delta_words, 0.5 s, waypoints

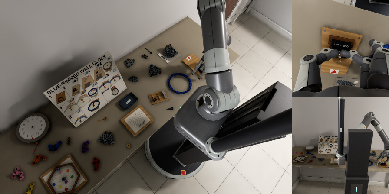R 517 1011 749, -3 100 -1, -63 -2 -77, 2, tips 0 -16 158, 30 94 176, 0 10 160, -30 94 176. Base. Camera 1049, 7 90 43, 100 -8 0

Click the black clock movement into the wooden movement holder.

R down 9 close 2t500506497i500501500m500489493r500501500 B500500500
